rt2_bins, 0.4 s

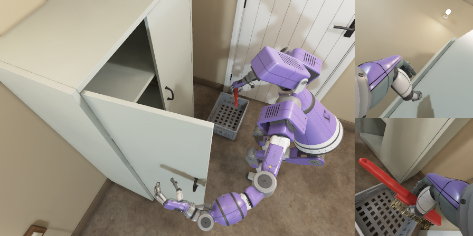R 415 -397 468, 1 -4 -100, 94 33 -1, 30, tips 16 23 124, 21 68 125, 4 68 125, -12 67 122. L 481 675 1041, 75 -66 2, -62 -71 -34, 50, tips 15 -14 124, 21 -79 125, 4 -80 125, -12 -80 122. Camera 255 871 1992, 28 -46 -84, -90 -43 -7

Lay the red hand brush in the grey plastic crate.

0 127 128 99 128 128 128 216 128 128 128 128 128 128 128 128 128 128 128 128 128 128 99 128 128 128 122 128 128 128 128 128 128 128 128 128 128 128 128
